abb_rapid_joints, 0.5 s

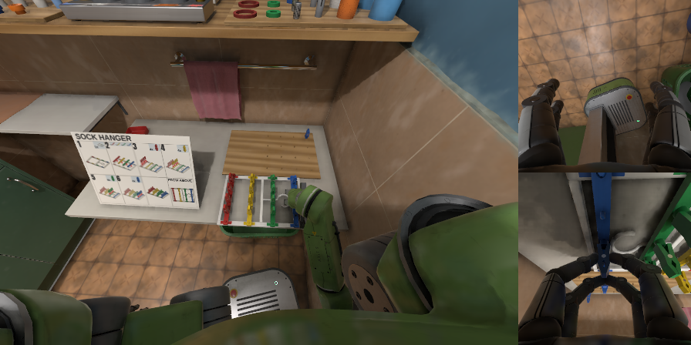R joints -5 -38 32 135 127 122 62, 381 -219 869, 51 -15 -85, 24 97 -2, 11, tips 18 -14 145, 18 13 145, -18 5 142, -18 -5 142. L joints 90 -41 45 95 42 -122 107, 82 440 683, 1 0 -100, 91 -42 1, 126, tips 18 74 147, 18 -74 147, -18 -74 147, -18 74 147. Torso joints 633. Base. Head -12 54. Camera 99 -13 1470, 57 -12 -81, -20 -98 0
T_ROB_R: MoveAbsJ [-4.6,-38.0,32.2,135.2,126.9,122.4,61.6], vmax, fine, tool0;
T_ROB_R: g_MoveTo 10.8;
T_ROB_R: Set_thumb [18.2,-13.8,145.4];
T_ROB_R: Set_index [18.4,13.0,145.2];
T_ROB_R: Set_middle [-18.4,4.9,142.4];
T_ROB_R: Set_ring [-18.4,-4.8,142.3];
T_ROB_L: MoveAbsJ [89.6,-41.4,44.8,94.8,42.1,-121.7,107.3], vmax, fine, tool0;
T_ROB_L: g_MoveTo 126.1;
T_ROB_L: Set_thumb [18.4,74.0,146.6];
T_ROB_L: Set_index [18.4,-74.0,146.6];
T_ROB_L: Set_middle [-18.4,-74.1,146.5];
T_ROB_L: Set_ring [-18.4,74.1,146.5];
Set_torso [632.5];
Set_base [0.0,0.0,0.0];
Set_head [-11.6,54.4];

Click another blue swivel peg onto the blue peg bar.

T_ROB_R: MoveAbsJ [-4.6,-38.4,34.4,134.9,125.1,125.6,59.4], vmax, fine, tool0;
T_ROB_R: g_MoveTo 0.0;
T_ROB_R: Set_thumb [18.8,11.6,131.9];
T_ROB_R: Set_index [18.4,-22.4,124.3];
T_ROB_R: Set_middle [-18.4,-21.2,125.6];
T_ROB_R: Set_ring [-18.4,21.9,125.3];
T_ROB_L: MoveAbsJ [89.7,-41.5,45.0,94.9,42.3,-121.9,107.4], vmax, fine, tool0;
